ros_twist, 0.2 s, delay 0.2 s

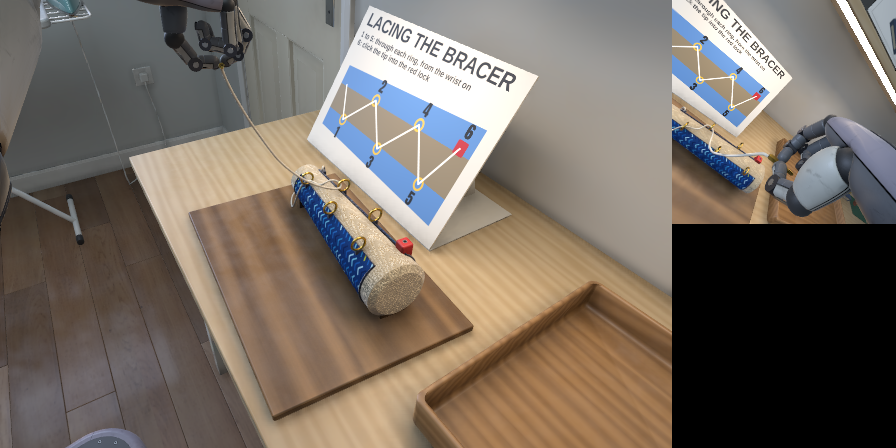R 434 -148 329, 14 -6 -99, 89 -43 16, 0, tips 15 34 90, 16 48 92, 6 38 55, -8 35 48. Base. Camera 208 -573 509, 52 57 -63, 74 -67 1

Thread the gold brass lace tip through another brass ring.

twist: {linear: {x: 0.027, y: 0.024, z: -0.232}, angular: {x: 0.08, y: 0.15, z: -0.01}}
gripper: {position: 0.000}
thumb: {thumb_x: 0.000, thumb_y: 0.000, thumb_z: 0.000}
index: {index_x: 0.000, index_y: 0.000, index_z: 0.000}
middle: {middle_x: 0.000, middle_y: -0.005, middle_z: 0.008}
ring: {ring_x: 0.000, ring_y: -0.006, ring_z: 0.005}
cmd_vel: {linear: {x: 0.000, y: 0.000}, angular: {z: 0.00}}
